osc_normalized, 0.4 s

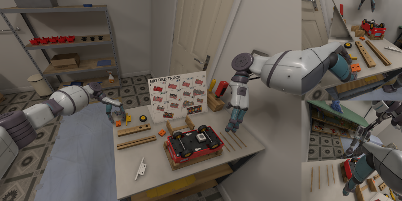R 607 -387 206, 0 0 -100, -93 36 0, 119, tips 18 -19 150, 31 140 150, 6 144 153. L 725 238 28, -57 -17 -80, -30 95 0, 27, tips 21 -25 153, 22 -91 155, 9 -54 93. Base. Camera 194 2 662, 76 2 -66, 2 -100 0

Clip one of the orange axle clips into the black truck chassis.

[0.000, 0.000, 0.000, 0.000, 0.000, 0.000, -1.00, 0.000, 0.000, 0.000, 0.000, 0.000, 0.000, 0.000, 0.000, 0.000, -0.003, -0.003, -0.045, 0.000, 0.000, 0.000, 0.55, 0.000, 0.000, 0.000, 0.000, 0.000, 0.000, 0.000, 0.000, 0.000, 0.000, 0.000, 0.000]
